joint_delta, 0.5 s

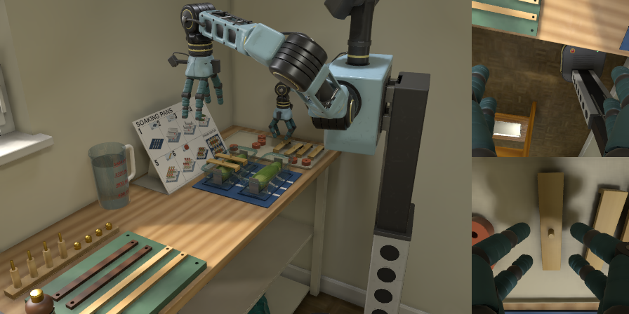R joints 55 78 -78 81 -94 66 11, 425 -513 67, 0 0 -100, -99 14 0, 37, tips 19 -27 131, 19 27 131, -19 27 131, -19 -27 131. L joints -4 125 26 104 129 -99 117, 384 339 465, 0 0 -100, 0 -100 0, 112, tips 19 66 131, 19 -66 131, -19 -66 131, -19 66 131. Torso joints 827. Base. Camera -126 1341 824, 35 -84 -41, -92 -38 -2

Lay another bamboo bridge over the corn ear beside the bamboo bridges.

R513465433452515448489501t500500500i500500500m500500500 L500500500499500500500500 B500500500
